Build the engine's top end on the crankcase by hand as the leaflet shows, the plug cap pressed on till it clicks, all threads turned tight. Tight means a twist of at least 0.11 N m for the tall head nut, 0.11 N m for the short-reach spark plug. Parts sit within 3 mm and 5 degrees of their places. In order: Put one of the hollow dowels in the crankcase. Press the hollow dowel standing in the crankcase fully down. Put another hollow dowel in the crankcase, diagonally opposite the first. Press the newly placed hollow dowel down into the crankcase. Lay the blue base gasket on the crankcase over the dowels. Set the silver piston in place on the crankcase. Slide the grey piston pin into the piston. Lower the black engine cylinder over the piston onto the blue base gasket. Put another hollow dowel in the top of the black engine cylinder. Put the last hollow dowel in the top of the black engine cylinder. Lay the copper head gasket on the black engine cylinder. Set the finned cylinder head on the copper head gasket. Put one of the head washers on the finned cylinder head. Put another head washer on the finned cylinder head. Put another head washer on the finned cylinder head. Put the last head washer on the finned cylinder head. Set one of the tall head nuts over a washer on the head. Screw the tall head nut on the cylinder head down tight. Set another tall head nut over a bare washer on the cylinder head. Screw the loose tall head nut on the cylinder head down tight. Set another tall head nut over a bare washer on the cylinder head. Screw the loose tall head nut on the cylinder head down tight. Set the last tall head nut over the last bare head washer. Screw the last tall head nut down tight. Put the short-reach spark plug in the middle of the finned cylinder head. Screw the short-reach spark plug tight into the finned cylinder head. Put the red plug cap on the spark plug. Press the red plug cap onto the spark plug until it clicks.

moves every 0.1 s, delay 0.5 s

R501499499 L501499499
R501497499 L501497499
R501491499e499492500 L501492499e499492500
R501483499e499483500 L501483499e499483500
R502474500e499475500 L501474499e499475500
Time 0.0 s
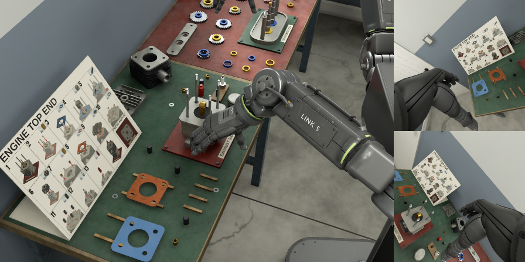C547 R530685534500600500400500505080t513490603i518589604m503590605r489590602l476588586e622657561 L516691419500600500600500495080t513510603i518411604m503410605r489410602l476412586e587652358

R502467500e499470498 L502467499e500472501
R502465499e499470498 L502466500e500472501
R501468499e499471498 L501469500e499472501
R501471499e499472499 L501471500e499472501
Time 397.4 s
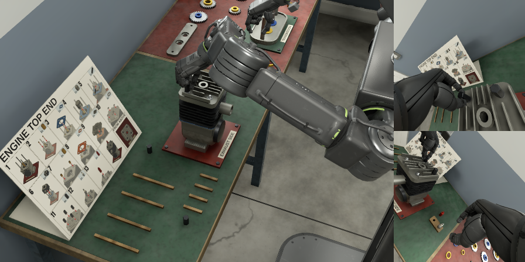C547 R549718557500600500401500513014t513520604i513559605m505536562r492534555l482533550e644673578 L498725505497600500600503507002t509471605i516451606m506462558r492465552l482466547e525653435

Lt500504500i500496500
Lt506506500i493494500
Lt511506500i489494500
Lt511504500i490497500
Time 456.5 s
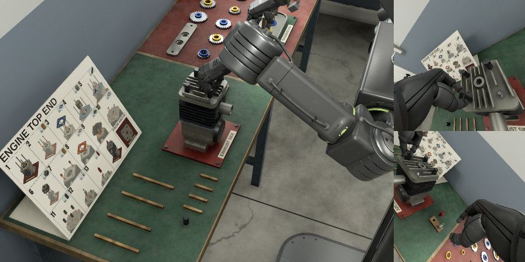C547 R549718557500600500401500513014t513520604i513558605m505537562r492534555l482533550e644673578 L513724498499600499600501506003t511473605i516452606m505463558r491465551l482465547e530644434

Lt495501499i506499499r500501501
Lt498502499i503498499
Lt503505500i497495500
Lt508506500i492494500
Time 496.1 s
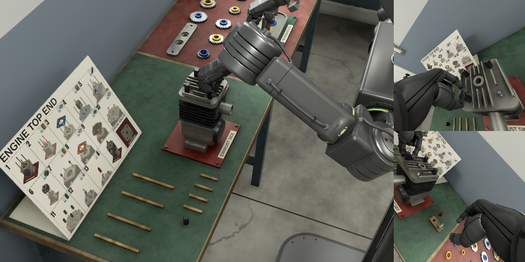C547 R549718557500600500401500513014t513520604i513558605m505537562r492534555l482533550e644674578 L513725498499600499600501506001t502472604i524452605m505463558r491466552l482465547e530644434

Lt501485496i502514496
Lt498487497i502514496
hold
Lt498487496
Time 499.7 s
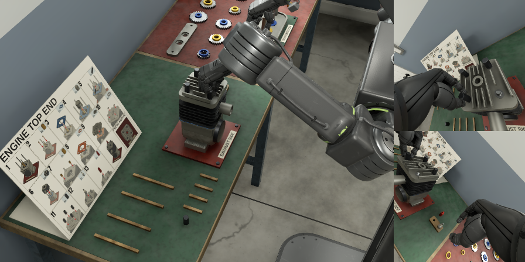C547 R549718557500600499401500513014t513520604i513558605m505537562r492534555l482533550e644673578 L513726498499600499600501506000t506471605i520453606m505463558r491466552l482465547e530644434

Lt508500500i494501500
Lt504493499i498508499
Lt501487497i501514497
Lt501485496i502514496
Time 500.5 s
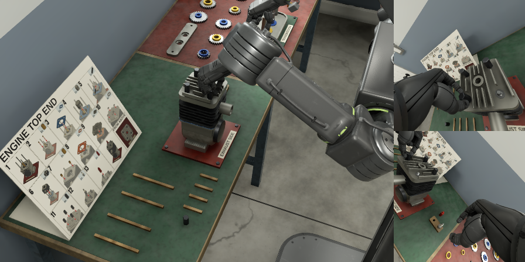C547 R549718557500600500401500513014t513520604i513558605m505537562r492534555l482533550e644674578 L513726498499600499600501506007t514476605i513449606m505463558r491466552l482465547e530644434

Lt500485496
Lt501484496i501513495
Lt502484497i501513496
hold
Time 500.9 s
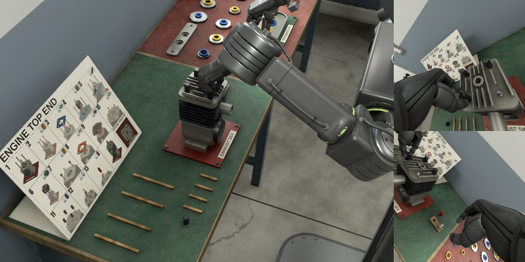C547 R549718557500600500401500513014t513520604i513558605m505537562r492534555l482533550e644674578 L513726498499600499600501506005t512474605i513451606m505463558r491466552l482465547e530644434

hold
Lt497499499i504501499
Lt495501499i505498499
Lt497502500
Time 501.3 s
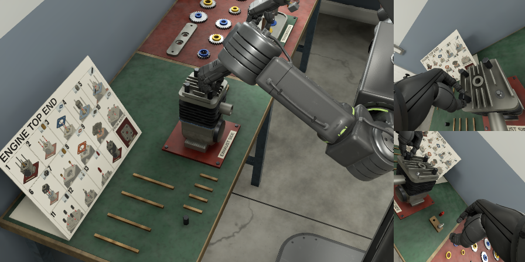C547 R549718557500600499401500513014t513520604i513558605m505537562r492534555l482533550e644674578 L513726498499600499600501506002t508473605i517453606m505463558r491466552l482465547e530644434

Lt502504500i499495500
Lt508506500i493494500
Lt511505500i489495500
Lt509502500i491499500
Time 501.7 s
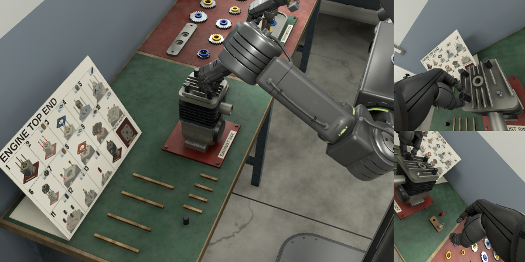C547 R549718557500600499401500513014t513520604i513558605m505537562r492534555l482533550e644673578 L513726498499600499600501506000t505471605i521454606m505463558r491466552l482465547e530644434

Lt505496499i496505499
Lt502489498i500512498
Lt501485497i502514497
Lt498486497i502513497
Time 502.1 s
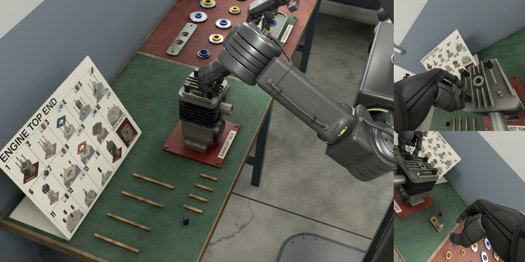C547 R549718557500600500401500513014t513520604i513558605m505537562r492534555l482533550e644674578 L513726498499600499600501506006t506474605i522449605m505463558r491466552l482465547e530644434

Li503513496
Lt498486496i503513495
hold
Lt500485496
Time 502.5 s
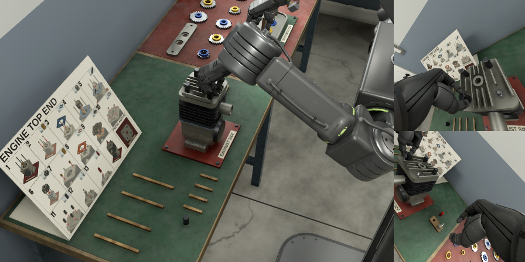C547 R549718557500600500401500513014t513520604i513558605m505537562r492534555l482533550e644674578 L513726498499600499600501506006t514475605i513450605m505463558r491466552l482465547e530644434

Li501513495
Lt502484497i502513496
hold
Lt503485497i499513495
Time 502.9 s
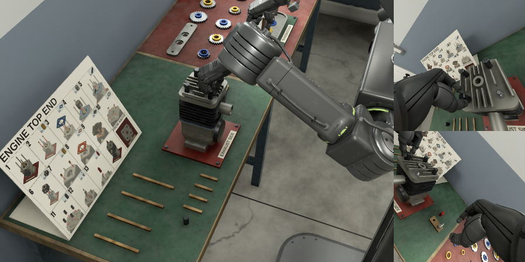C547 R549718557500600499401500513014t513520604i513558605m505537562r492534555l482533550e644674578 L513726498499600499600501506004t512474605i515452606m505463558r491466552l482465547e530644434

Lt497498499i502501499
Lt494500499i503499499
Lt495501499i504498499
Lt499503500i500496500
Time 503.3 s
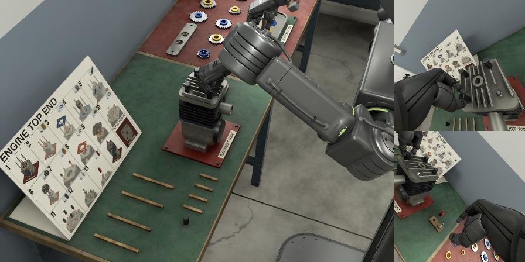C547 R549718557500600499401500513014t513520604i513558605m505537562r492534555l482533550e644674578 L513726498499600499600501506002t508472605i518453606m505463558r491466552l482465547e530644434

Lt505505500i495494500
Lt510505500i490495500
Lt511504500i491497500
Lt507499500i494502500
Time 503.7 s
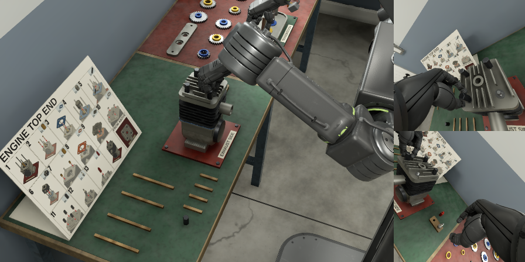C547 R549718557500600499401500513014t513520604i513558605m505537562r492534555l482533550e644674578 L513726498499600499600501506001t504472605i523454606m505463558r491466552l482465547e530644434

Lt503491499i499509499
Lt501486497i501514497
Lt498486496i502514496
hold
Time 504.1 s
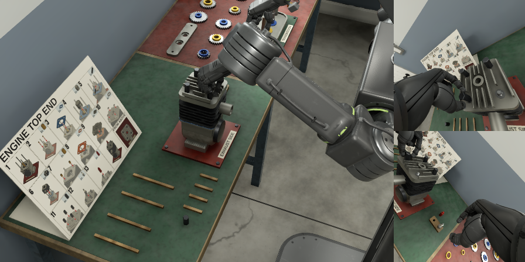C547 R549718557500600500401500513014t513520604i513558605m505537562r492534555l482533550e644674578 L513726498499600499600501506006t505475605i521449605m505463558r491466552l482465547e530644434

Lt499486496
Lt500486496i503513495
hold
L501500499t500485496i503514495
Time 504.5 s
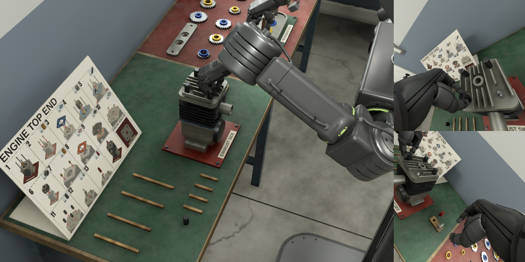C547 R549718557500600500401500513014t513520604i513558605m505537562r492534555l482533550e644674578 L513726498499600499600501506005t514475605i513450606m505463558r491466552l482465547e530644434

Lt501485497
Li501514496
Lt502485497
Lt496497500i503503500
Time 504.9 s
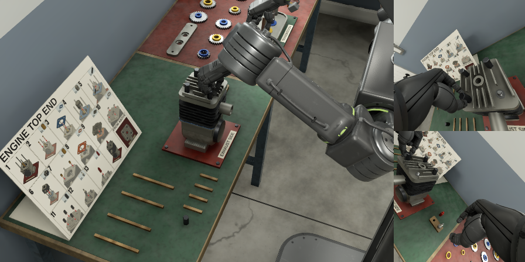C547 R549718557500600500401500513014t513520604i513558605m505537562r492534555l482533550e644674578 L513726498499600499600501506004t510473604i514451606m505463558r491466552l482465547e530644434

Lt494499499i505501499
Lt494500499i506500499
Lt498502499i503498499
Lt503504500i497495500
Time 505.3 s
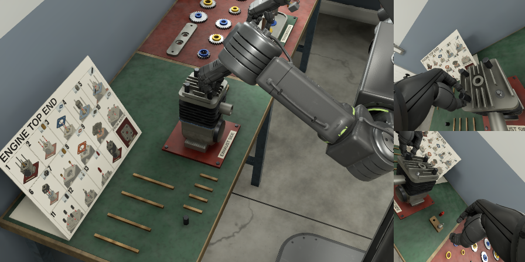C547 R550718557500600499401500513014t513520604i513558605m505537562r492534555l482533550e644674578 L513726498499600499600501506001t508472605i518452606m505463558r491466552l482465547e530644434

Lt509506500i492494500
Lt511505500i490496500
Lt508501500i492500500
Lt504494499i497506499
